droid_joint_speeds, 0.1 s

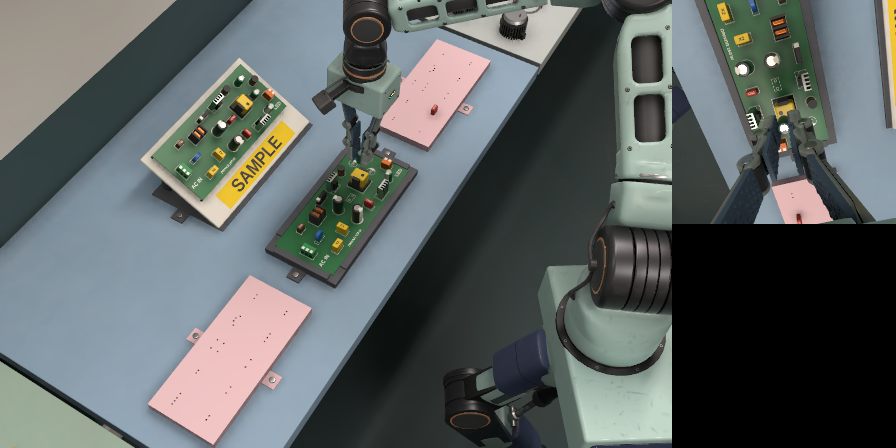R joints -81 -54 -99 104 -56 74 -59, 360 -339 105, 1 1 -100, 83 -55 0, 12. Torso joints 330. Base. Camera 432 569 1158, -2 -59 -81, -100 4 0

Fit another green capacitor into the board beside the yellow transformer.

[0.07, -0.08, -0.10, -0.01, -0.10, -0.06, -0.11, 0.95, 0.000, 0.000, 0.000, 0.00]
